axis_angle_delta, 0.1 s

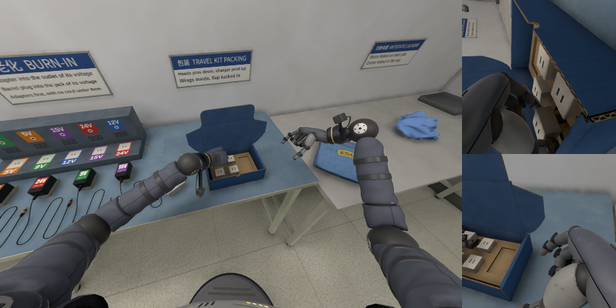R 573 -218 168, -19 64 -74, 96 29 0, 50, tips 15 2 125, 15 92 126, 7 43 74, -10 41 66, -21 39 60. L 594 75 66, 68 19 -71, -26 97 1, 22, tips 16 -20 124, 15 -69 125, 6 -45 63, -10 -43 56, -22 -42 51. Head 1 46. Camera 131 2 588, 70 2 -72, 3 -100 0

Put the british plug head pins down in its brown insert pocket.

right position: 0.0 0.0 0.0; gripper: 5.0; thumb: 0.0 0.0 0.0; index: 0.0 0.0 0.0; middle: 0.0 0.0 0.0; ring: 0.0 0.0 0.0; little: 0.0 -0.1 -0.1
left position: 0.0 0.0 -0.8; rotation: -0.70 -0.03 0.71 0.7; gripper: 0.7; thumb: 0.1 -1.7 -0.4; index: 0.2 1.7 -0.5; middle: 0.0 0.0 0.0; ring: 0.0 0.0 0.0; little: 0.0 0.0 0.0
